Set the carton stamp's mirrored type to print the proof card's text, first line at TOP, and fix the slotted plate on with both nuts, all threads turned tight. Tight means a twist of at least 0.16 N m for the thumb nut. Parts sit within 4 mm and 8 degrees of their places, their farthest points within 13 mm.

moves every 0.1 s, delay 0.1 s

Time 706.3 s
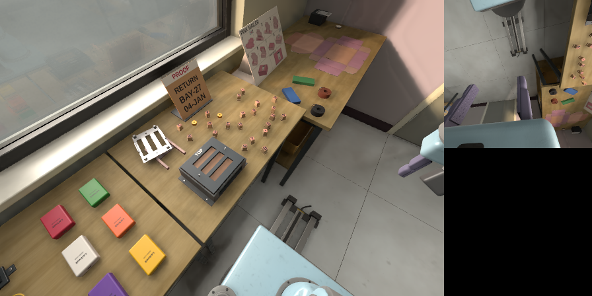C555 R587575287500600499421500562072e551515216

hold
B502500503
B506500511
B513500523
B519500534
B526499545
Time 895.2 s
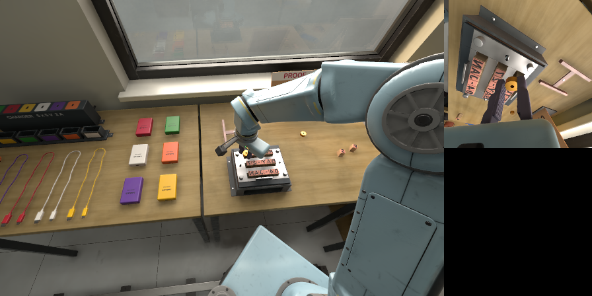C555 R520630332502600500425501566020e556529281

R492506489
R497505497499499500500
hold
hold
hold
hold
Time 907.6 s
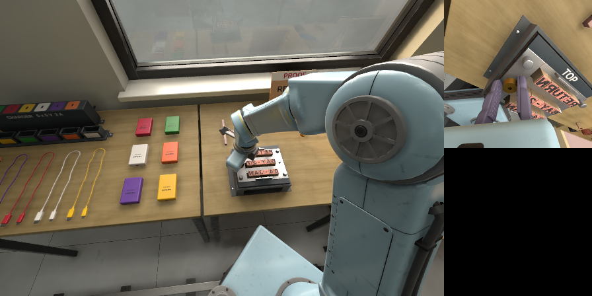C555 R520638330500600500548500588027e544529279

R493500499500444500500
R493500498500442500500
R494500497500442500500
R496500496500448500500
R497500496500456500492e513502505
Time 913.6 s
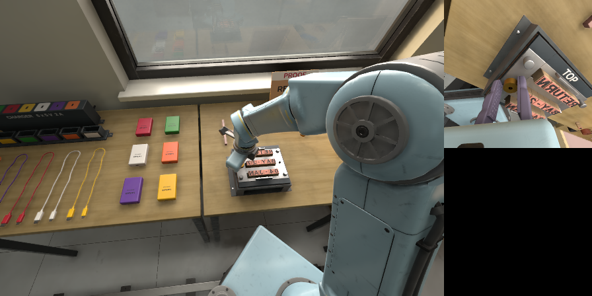C555 R520638330500600500548500588027e544529279

R493500500500444500500
R494500498500441500500
R494500496500441500500
R495500496500446500500
R497500496500456499491
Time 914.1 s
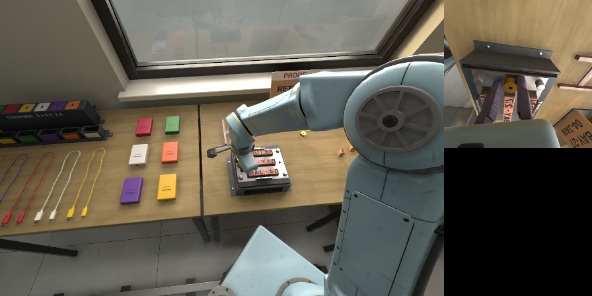C555 R517638329500600500440500580027e552530282

R499500497500474499500
R500500498500494500500
R502500501500518500500e500499499
R503500502500537500492
R504500503500550500500
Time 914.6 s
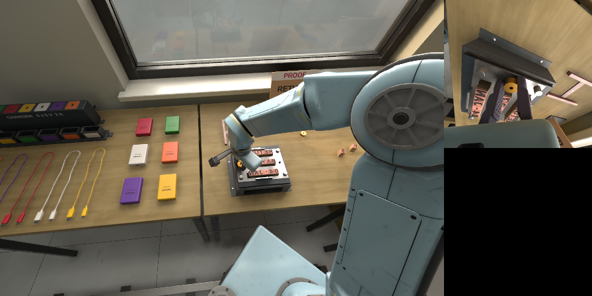C555 R517638329500600500443500582022e552530282

R505500503500556500500
R506500502500560501500
R506500501500559501504
R506500500500554500500
R505500499500546500500
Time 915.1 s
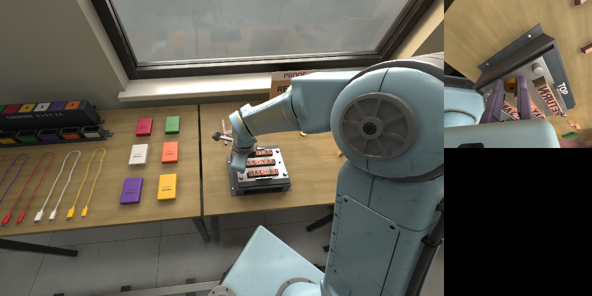C555 R520638330500600500535500594022e546529280

R503500499500527500500
hold
hold
hold
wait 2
R501500501500500500510
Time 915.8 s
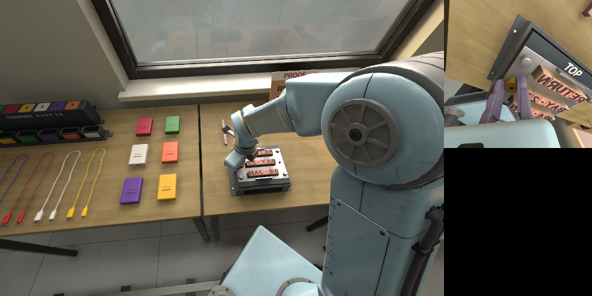C555 R521638330500600500564500577022e543529278

R501500502500497500504
R499500502500481500500e508501504
R496500501500463500500
R494500500500451500500
R493500499500444500500
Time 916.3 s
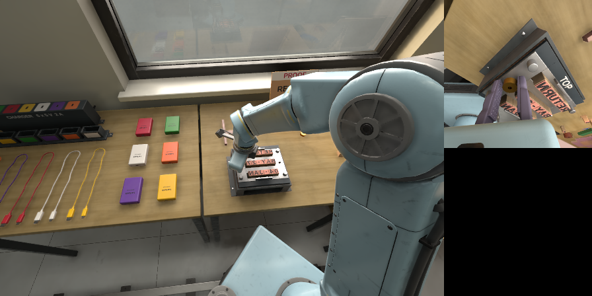C555 R519638330500600500520500598026e547529280

R494500498500442500500
R494500497500441500500
R495500496500447500500
R497500496500456500492
R499500497501474500500
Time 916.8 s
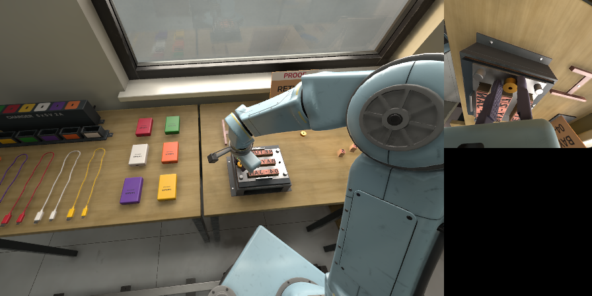C555 R517638329500600500428500570024e553531283

R500500498501494500500
R502500501500518500500e498499499
R503500502499537500492
R504500503500550500500
R505500503500557500500
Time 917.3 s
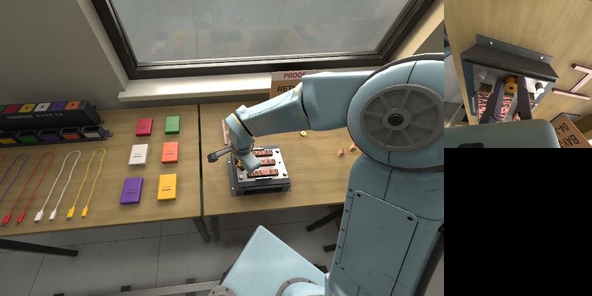C555 R518638329500600500460500592022e550530281

R506500502500560500500
R506500501500558500500e490498494
R506500500500554501500
R505500499500546501510
R503500500500526500504
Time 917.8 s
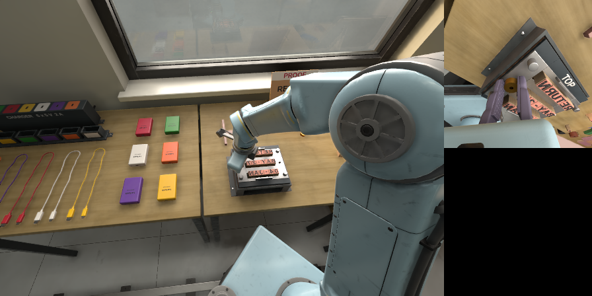C555 R520638330500600500551500586022e545529279

R502500501500506500500
R499500502500483500500
R496500501500463500500
R495500500500450500500
R494500500500444500500
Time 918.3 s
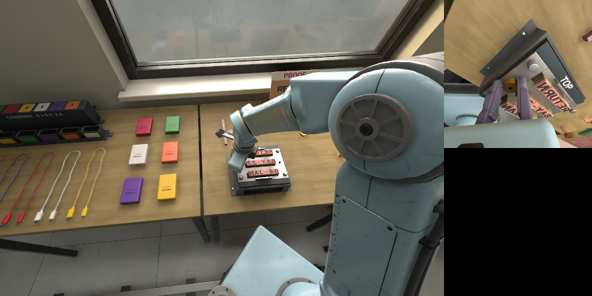C555 R519638330500600500520500598026e547529280

R493500499500442499500
R494500497500442499500
R495500495500446500500
R497500496500455500492e514502506
R499500497500474500500
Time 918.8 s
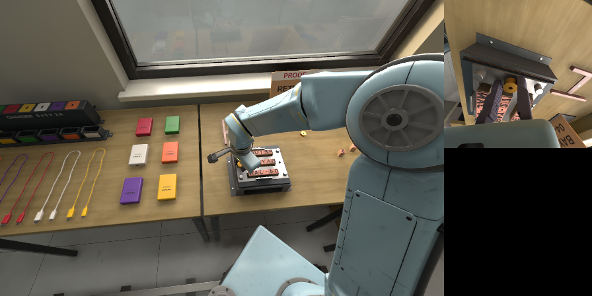C555 R517638329500600500428500569024e553531283

R501500499500495500500
R502500501500518500491
R503500502500537500500
R504500503500550500500
R505500503500557500504
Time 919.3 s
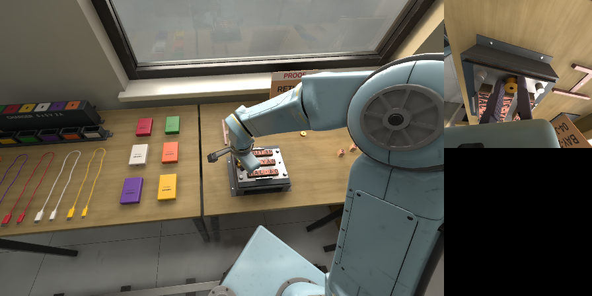C555 R517638329500600500451500587022e552530282

R506500502500559500500
R507500501500560501500
R506500500500555501500e491498494
R505500499500545500510e493499495
R504500500500527500505
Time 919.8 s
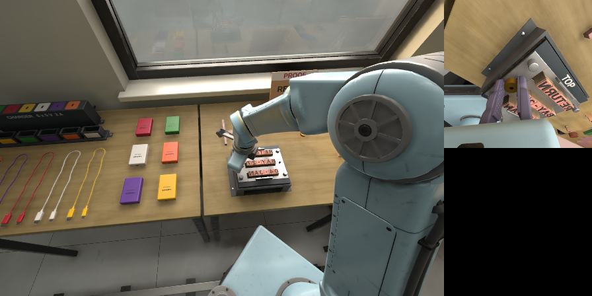C555 R520638330500600500551500586024e545529279

R502499501500506500500
R499500502500482500500
R496500501500463500500
R494500500500451500500
R494500500500444500500
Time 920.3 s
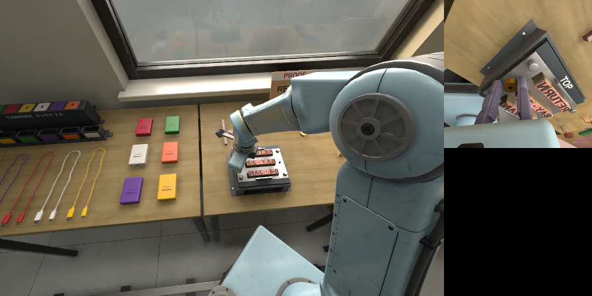C555 R520638330500600500531500595027e546529279

R494500498500441499500
R494500497500442499500
R495500496500447500500
R497501496500455500491
R499501497500474500500
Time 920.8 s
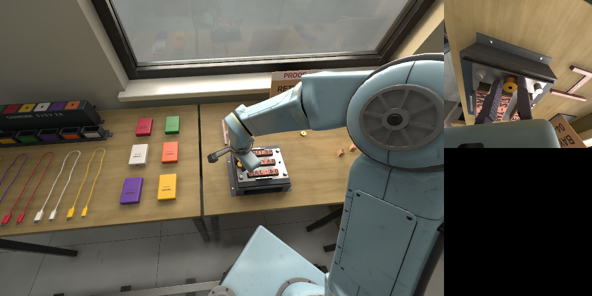C555 R517638329500600500433500575027e552530282

R500500498500494500500
R501499501500518500500e499499499
R502500502500537500494
R504499503500550500500
R505499503500557500500
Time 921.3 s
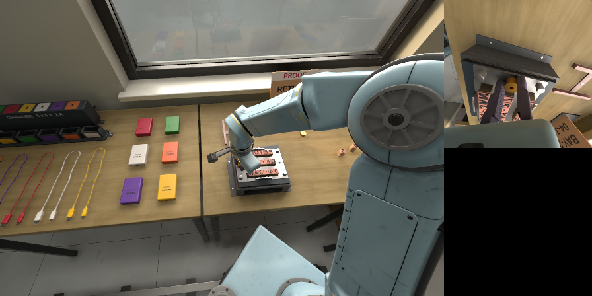C555 R518638329500600500461500592021e551530282

R506499503500559500500
R506499502500558501500
R506499501500554501500
R505499500500545500510
R504499501500526500506
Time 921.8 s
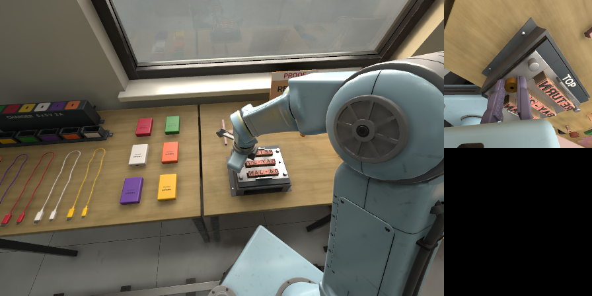C555 R520638330500600500551500586021e545529279

R502499501501506500500e503500500
R499500501500482500500
R496501501500463499500
R494501501500450499500
R493500499500443500500
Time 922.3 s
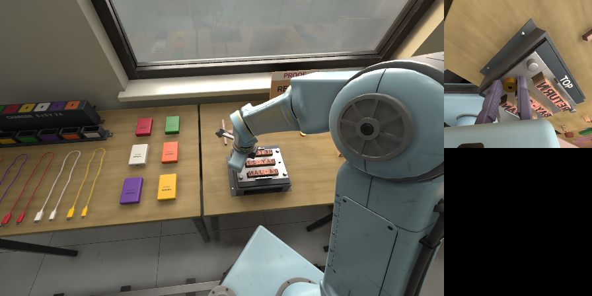C555 R520638330500600500532500595027e546529279

R494500498500441500500
R494500496500441500500
R495500496500446500500
R497500496500455500492
R499500497500474500500
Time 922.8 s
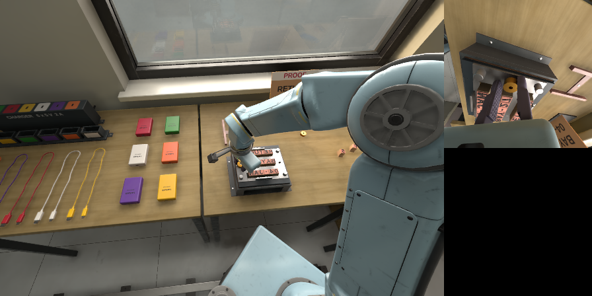C555 R517638329500600500433500574027e552530282

R501500498500494500500
R501500501500517500494
R502500502500537500500e493499498
R504500503500550500500
R505500503500557500500
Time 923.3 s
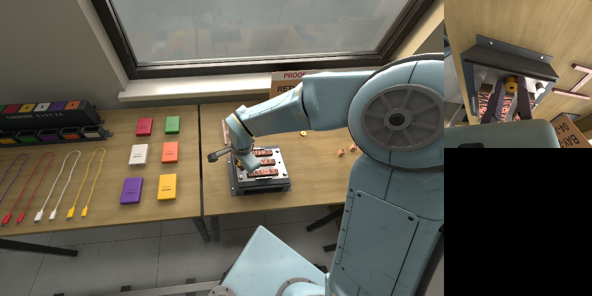C555 R517638329500600500452500587021e552530282

R506500503500559500500
R506500502500558500500
R506500501500554500500
R505500500500544501500
R503500500500526501500
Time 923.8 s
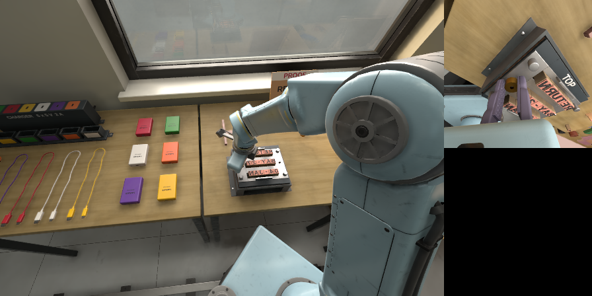C555 R520638330500600500551500586021e544529279

hold
R501499500500501500500
hold
R501500500500500500510
R501500501500500500506
R501500502500496500500
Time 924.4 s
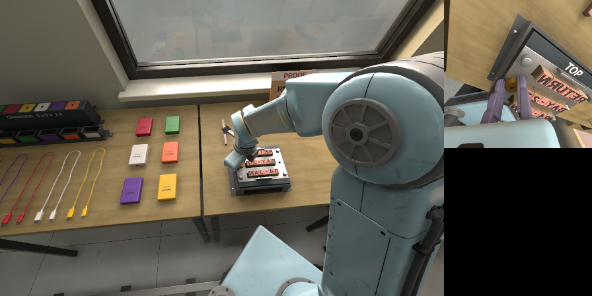C555 R520638330500600500564500577021e543529278

R499500502500481500500e508501504
R496500501500463500500
R494500500500451499500
R493500499500443499500
R494500498500442500500
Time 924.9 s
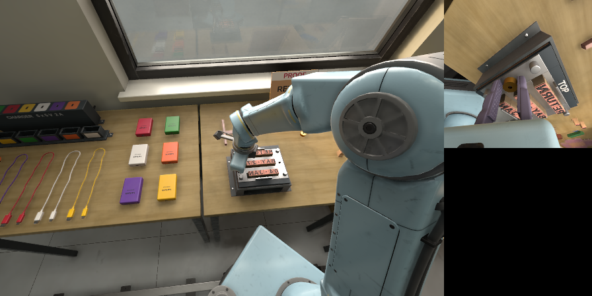C555 R519638330500600500509500600027e548530281

R495500497500443500500
R495500496500448500500
R496500496500456500492e513503506
R499500497500474500500
R501500498500493500500
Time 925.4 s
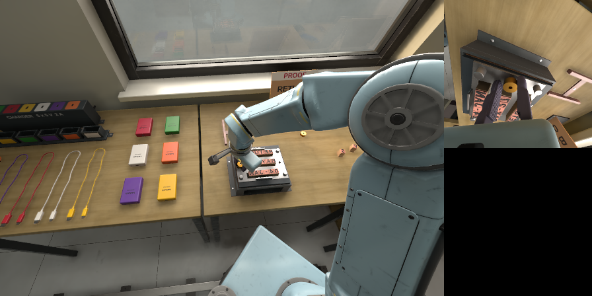C555 R517638328500600500425500566023e554531283

R501500501500517500500
R502500503500537500495
R504500503500550500500
R505500503500556500500
R506500502500560500500
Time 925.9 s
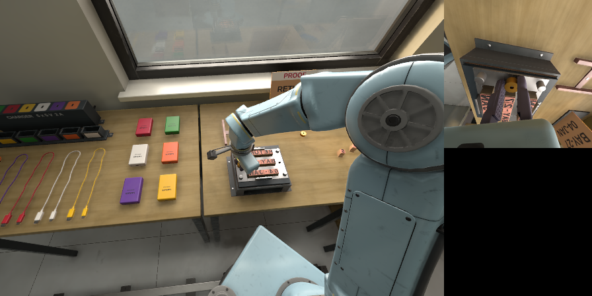C555 R518638329500600500460500592021e551530282

R506500501500560500500
R506500500500554500500e491498495
R505500500500545500510
R504500500500527500506
R503500501500506500500
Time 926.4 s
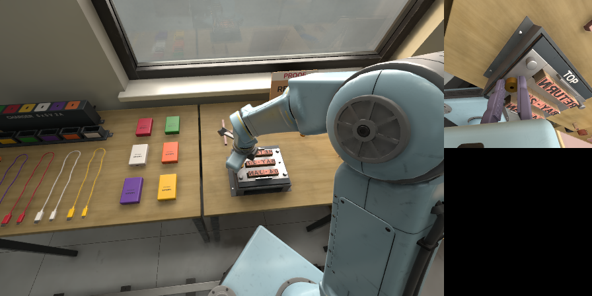C555 R520638330500600500561500579024e544529279

R500500502500482500500
R496500502500463500500
R494500500500450500500
R493500499500443500500
R493500498500442500500
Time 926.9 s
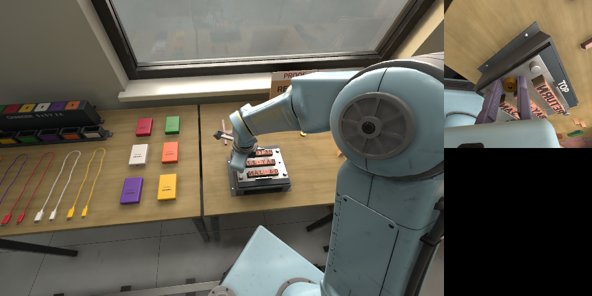C555 R519638330500600500520500598027e547530280

R494500497500442500500
R496500496500447500500
R497500496500456499492
R499500497500474499500
R500500498500494500500
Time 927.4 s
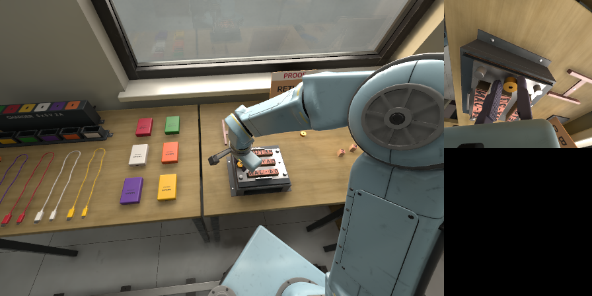C555 R517638329500600500429500570027e553531283

R501500501500517501500e500500499
R502500502500537500494
R504500503500550500500
R505500503500556500500
R506500502500559500500
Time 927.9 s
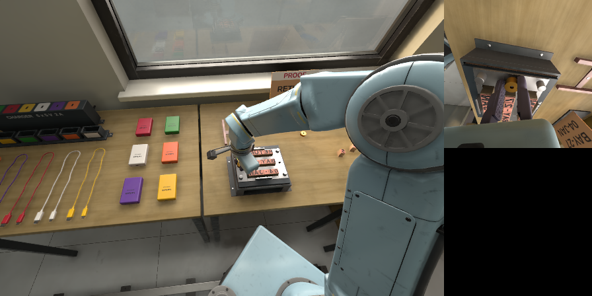C555 R518638329500600500461500592021e551530282

R506500502500558500500
R506500500500552500500e492498495
R505500500500544501510
R504500500500527501506
R502500501500506500500
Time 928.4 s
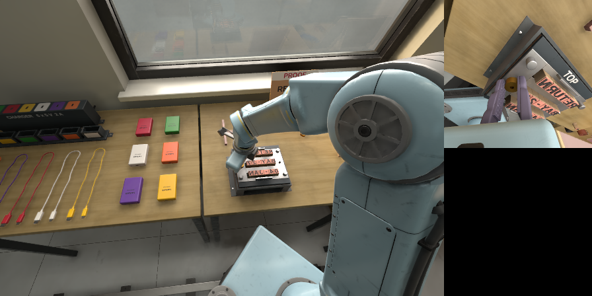C555 R520638330500600500561500579027e544529279

R499500502500482499500
R496500501500463500500
R494500500500450500500
R494500500500443500500
R494500498500441500500
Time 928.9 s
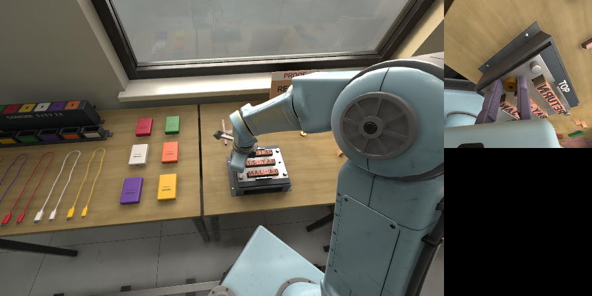C555 R519638330500600500521500598027e547530280

R494500497500441500500
R495500496500446500500
R496500496500456500492
R499500496501475500500
R501500498501494500500
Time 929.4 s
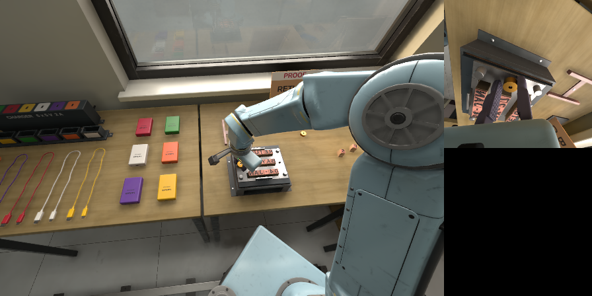C555 R517638329500600500428500569026e553531283

R502500501500517500493e499500500
R503500503499537500500
R504500503499550500500
R505500503500557500500
R506500503500559500505
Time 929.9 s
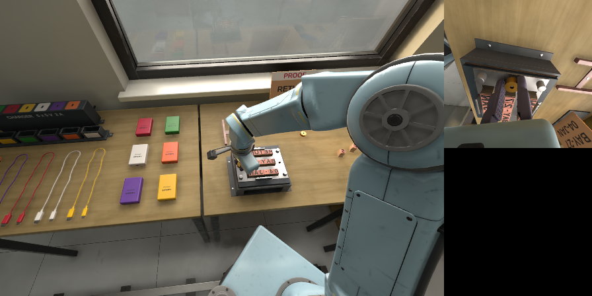C555 R518638329500600500471500596021e549530281

R506500502500559500500
R506500501500553500500
R505500500500545500510e493498495
R504500500500527500506
R502500501500506500500
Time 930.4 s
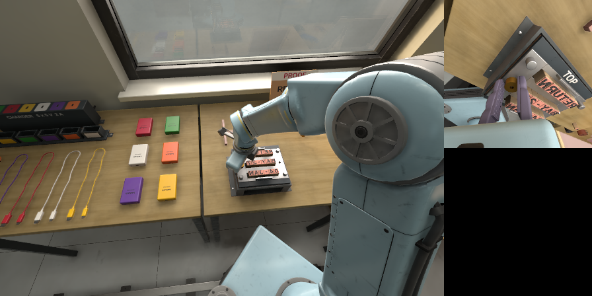C555 R520638330500600500561500579031e544529278

R499500502500483500500
R496500501500463500500
R494500500500450500500
R493500499500443500500
R494500498500442500500
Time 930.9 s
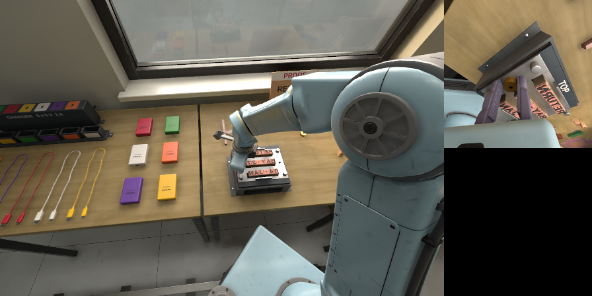C555 R519638330500600500520500598027e547529280

R494500497500441500500
R495500496500447499500
R497500496500455499492
R499500497500474500500
R501500499500494500500
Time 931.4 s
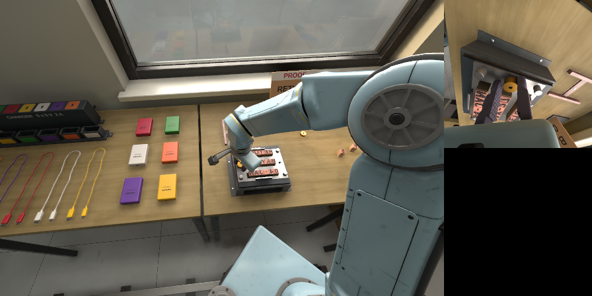C555 R517638329500600500429500570027e553531283

R501500501500517500493e499499499
R502500502500537500500
R504500503500549500500
R505500503500556500500
R506500502500559501505
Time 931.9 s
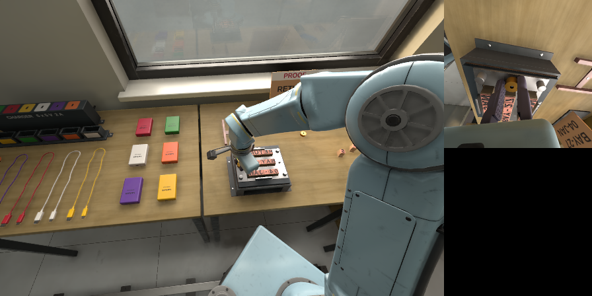C555 R518638329500600500461500592021e551530282

R506500501500559501500
R506500500500553500500
R505500500500545500500e493498495
R503500500500526500500
R502500500500509500500
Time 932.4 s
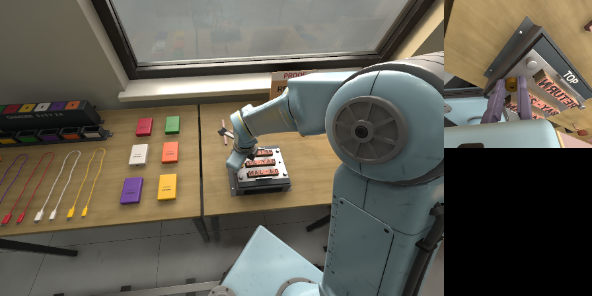C555 R520638330500600500557500582021e544529279

hold
hold
R501500501500500500510
R502500502500497500506
R500500502500481500500
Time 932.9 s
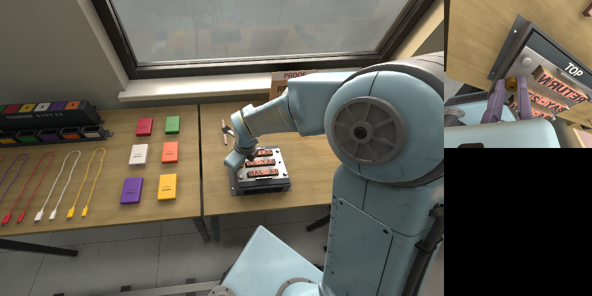C555 R520638330500600500564500577021e544529279

R498500503500463500500
R496500502500449500500
R495500501500442500500
R494500499500441500500
R493500497501442500500
